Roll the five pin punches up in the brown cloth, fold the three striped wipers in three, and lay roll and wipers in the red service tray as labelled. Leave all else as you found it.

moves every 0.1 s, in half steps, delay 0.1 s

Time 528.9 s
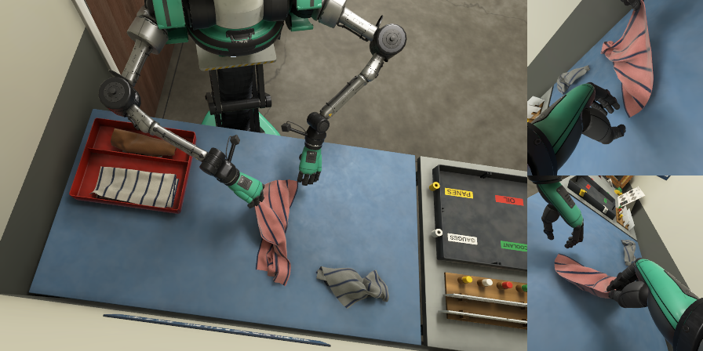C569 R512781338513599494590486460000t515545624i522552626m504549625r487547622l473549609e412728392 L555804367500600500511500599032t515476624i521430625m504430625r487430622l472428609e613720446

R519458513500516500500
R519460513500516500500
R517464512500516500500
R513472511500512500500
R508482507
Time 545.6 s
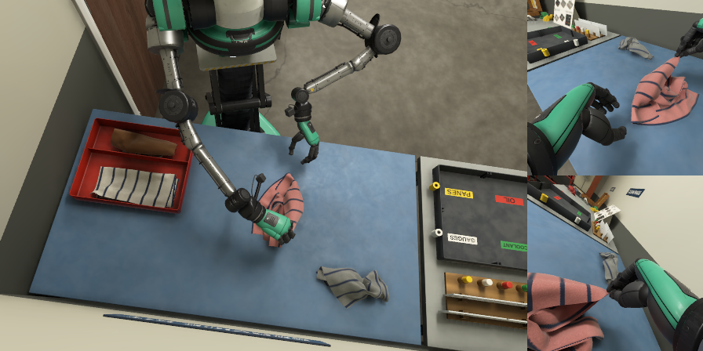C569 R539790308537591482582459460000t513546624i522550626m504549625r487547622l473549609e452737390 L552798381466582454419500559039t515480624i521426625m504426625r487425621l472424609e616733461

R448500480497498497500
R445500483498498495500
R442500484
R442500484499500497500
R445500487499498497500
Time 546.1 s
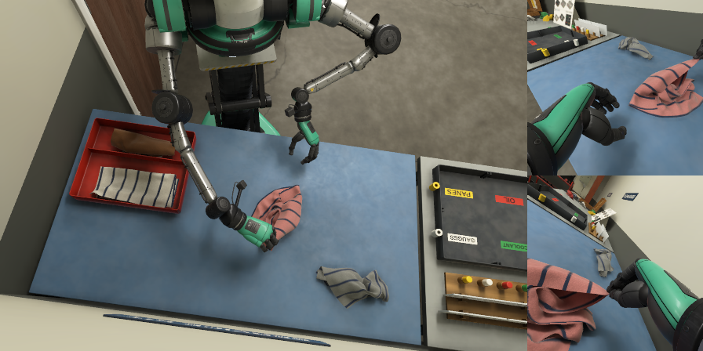C569 R525791303541589481581455462000t513546624i522550626m504549625r487547622l473549609e447739390 L552798381466582454419500559039t515480624i521426625m504426625r487425621l472424609e616733461

R458500492499498497500e475500500
R472500496499500497500e479498499
R487500500e489500500
R494500500e498500499
hold
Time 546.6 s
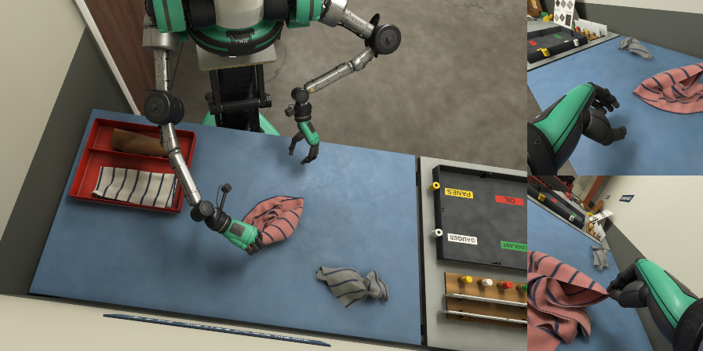C569 R516791301543588480580453463000t513546624i522550626m504549625r487547622l473549609e441740390 L552798381466582454419500559039t515480624i521426625m504426625r487425621l472424609e616732461

hold
hold
R501494503
R502488505501500503500
R506480508502500505500
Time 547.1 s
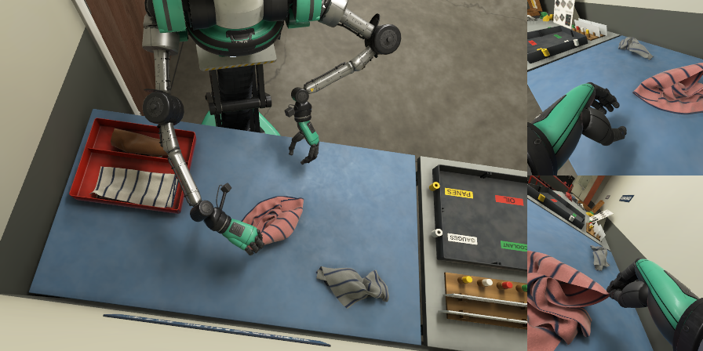C569 R516790301542588480580453463000t513546624i522550626m504549625r487547622l473549609e441740390 L551798381466582454419500559039t515480624i521426625m504426625r487425621l472424609e616733461

R507472511504500508500
R508468513506498508500
R507466515506498508500
R509466516505500510500
R507466515503500510500
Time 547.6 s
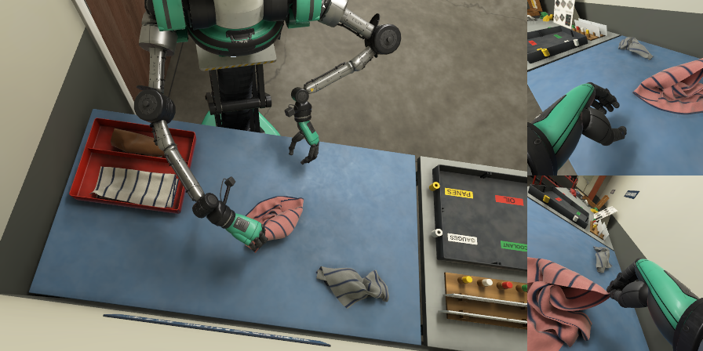C569 R517783305535592484584462462000t513546624i522550626m504549625r487547622l473549609e434734388 L552798381466582454419500559039t515480624i521426625m504426625r487425621l472424609e616733461

R509464516504500508500
R507466515506500508500
R509466516505500510500
R508466513505500510500
R508466513505500510500e496462492
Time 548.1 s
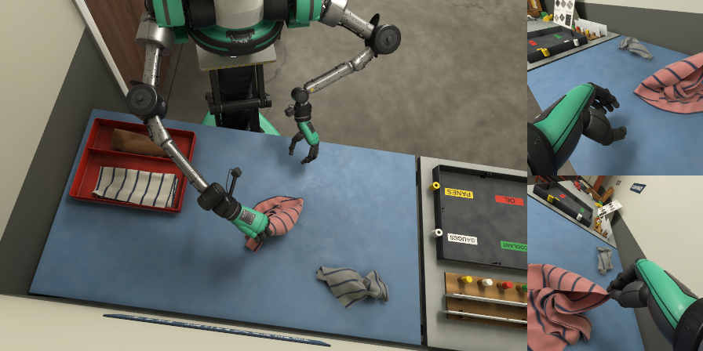C569 R519775308528595487587469460000t513546624i522551626m504549625r487547622l473549609e432728387 L552798381466582454419500559039t515480624i521426625m504426625r487425621l472424609e616733461

R507466515506498508500e498462493
R507466515504498508500e500468494
R508468513504500508500
R507478511504500508500
R506484508
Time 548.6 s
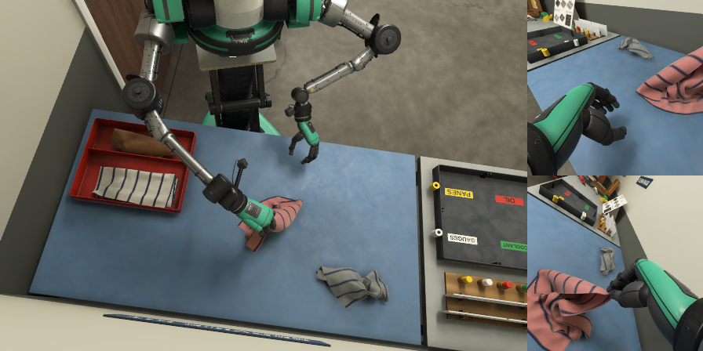C569 R521766312520598491589478460000t513546624i522551626m504549625r487547622l473549609e432719385 L551798381466582454419500559039t515480624i521426625m504426625r487425621l472424609e616733461

hold
hold
hold
hold
hold
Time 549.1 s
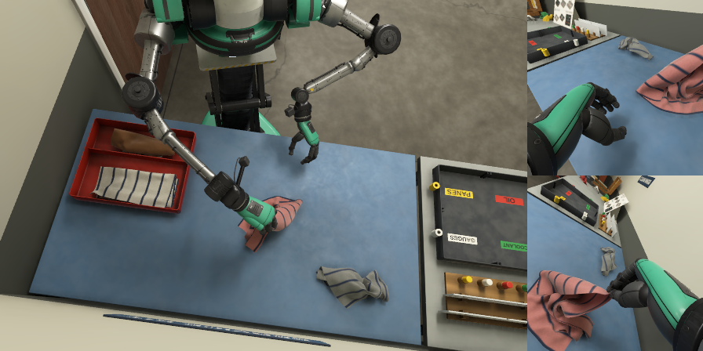C569 R521766312520598492589479460000t513546624i522551626m504549625r487547622l473549609e432718385 L551798381466582454419500559039t515480624i521426625m504426625r487425621l472424609e616733461

hold
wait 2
R501490503500502500500 L500498500498500499500
R503480503500506500500 L499494497
R504464506498510499500 L497490497497498501500
R506454508499514497500 L495486496497496503500
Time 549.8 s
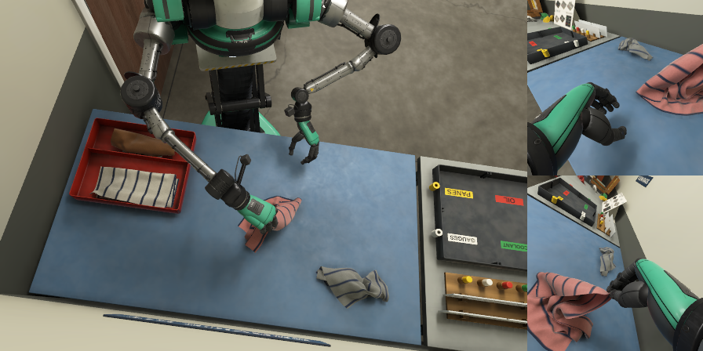C569 R522763313519598491588479457000t514546624i522551626m504549625r487547622l473549609e431717385 L551798381466582453419501559039t515480624i521426625m504426625r487425621l472424609e616733461

R507444511497516497500 L495486496494496504500
R507444511497518497500 L495486496495496502500
R507444511497518497500 L494486494495496502500
R507446511499518497500e487454506 L494484494497496503500
R506446513499518497500 L494484494497496503500
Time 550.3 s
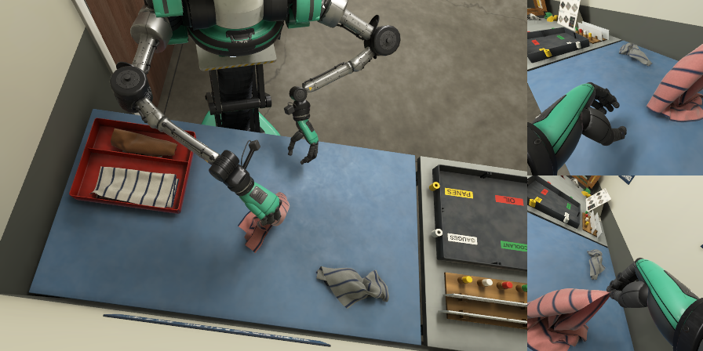C569 R523749315520597485580475445000t514546624i522551626m504549625r487547622l473549609e427708385 L550794379466579449417501556039t515480624i521426625m504426625r487425621l472424609e615733460

R504446512497518497500 L493482495494496504500
R502450513497520497500 L493484495494496504500
R502452513497522497500 L493484495495496502500
R502452513497526497500 L491484495495496502500
R502454513495526496500 L492484493495496502500
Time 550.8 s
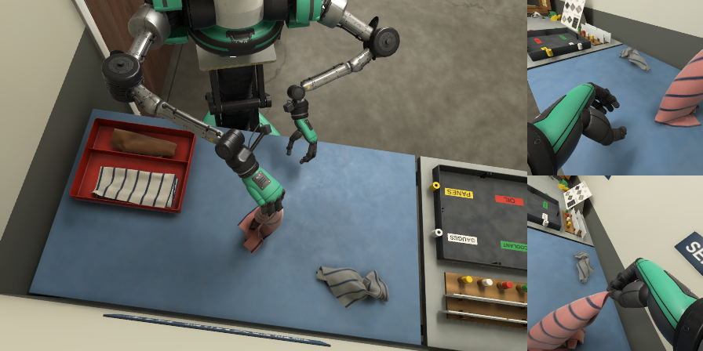C569 R524735318519596478566471431000t514546624i522551626m504549625r487547622l473549609e424696387 L548789377466575444415501553039t515480624i521426625m504426625r487425621l472424609e614734458

R501454515495528496500 L494484494495496502500e496498488
R501454515495528496500 L491482495494494504500
R501454515495528496500e508468507 L489482496494494504500
R501456515495526496500e513468507 L491484497495496502500
R501458515494526498500e514468507 L491484495495496502500
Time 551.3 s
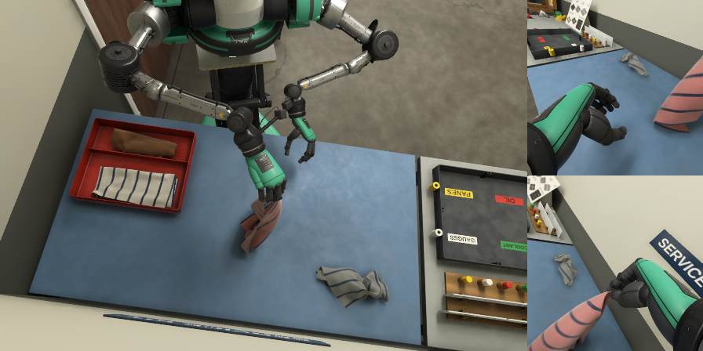C569 R524725321517594470548466419000t514546624i522551626m504549625r487547622l473549609e425690388 L546785376466572439413500549039t515480624i521426625m504426625r487425621l472424609e614734456

R499458515494528498500 L491482495494496504500
R499460515495528496500 L489482494494496504500
R502462513495528496500 L491482495495496502500
R500462513494526498500 L491482495495494502500
R502462513496526499500 L489482494495494502500
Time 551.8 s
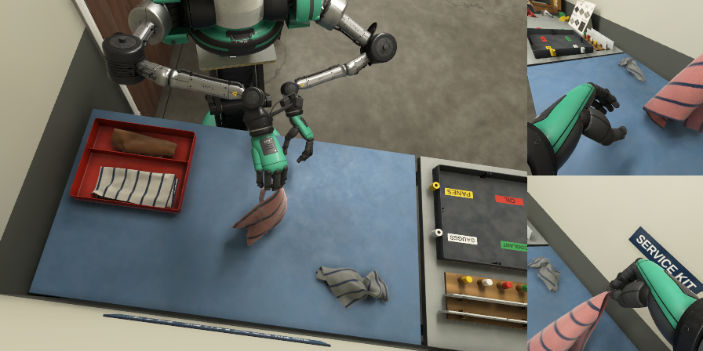C569 R524713325511592461525460412000t514546624i522551626m504549625r487547622l473549609e430682390 L544780374467568434411500545039t515480624i521426625m504426625r487425621l472424609e612736453

R502464513496528501500 L489480494493494502500
R502464513496528501500 L492480493493496502500r500501500
R502464513494528500500 L491480495495496502500
R502464513494528500500e540472512 L491480495495494502500t500499500i500501500l500501500
R502468513496528501500e542474515 L489478494495494502500m500501500
